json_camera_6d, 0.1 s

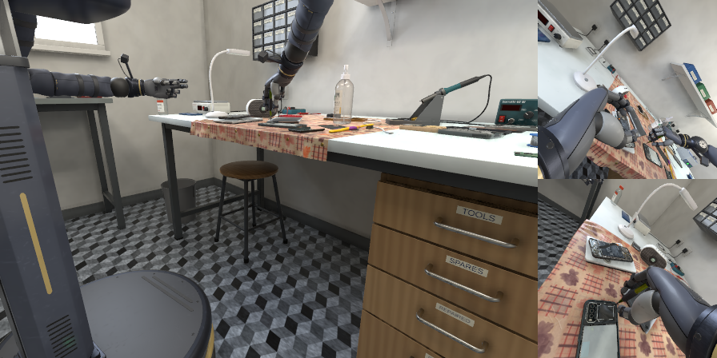R 9 -250 965, -8 90 43, -43 -42 80, 23, tips 15 28 124, 24 66 126, 6 66 125, -10 40 66, -21 39 60. L -338 -366 1042, 95 9 -31, -33 28 -90, 35, tips 15 -22 124, 24 -72 125, 6 -72 125, -10 -40 66, -22 -39 59. Base. Camera 856, 0 -96 -29
{"right": {"position": [0.009, -0.250, 0.965], "rotation": [-0.898, 0.123, -0.423, -0.433, -0.415, 0.800], "gripper": 0.023, "thumb": [0.015, 0.028, 0.124], "index": [0.024, 0.066, 0.126], "middle": [0.006, 0.066, 0.125], "ring": [-0.010, 0.040, 0.066], "little": [-0.021, 0.039, 0.060]}, "left": {"position": [-0.338, -0.366, 1.042], "rotation": [-0.005, -0.956, -0.293, -0.327, 0.279, -0.903], "gripper": 0.035, "thumb": [0.015, -0.022, 0.124], "index": [0.024, -0.072, 0.125], "middle": [0.006, -0.072, 0.125], "ring": [-0.010, -0.040, 0.066], "little": [-0.022, -0.039, 0.059]}, "base": [0.000, 0.000, 0.000]}

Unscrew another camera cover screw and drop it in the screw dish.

{"right": {"position": [0.009, -0.238, 0.966], "rotation": [-0.958, 0.080, -0.274, -0.282, -0.425, 0.860], "gripper": 0.023, "thumb": [0.015, 0.029, 0.125], "index": [0.024, 0.066, 0.125], "middle": [0.006, 0.066, 0.125], "ring": [-0.010, 0.040, 0.066], "little": [-0.021, 0.039, 0.059]}, "left": {"position": [-0.337, -0.366, 1.043], "rotation": [-0.003, -0.957, -0.292, -0.327, 0.277, -0.904], "gripper": 0.035, "thumb": [0.016, -0.022, 0.124], "index": [0.024, -0.071, 0.125], "middle": [0.006, -0.072, 0.125], "ring": [-0.010, -0.040, 0.066], "little": [-0.021, -0.039, 0.059]}, "base": [0.000, 0.000, 0.000]}
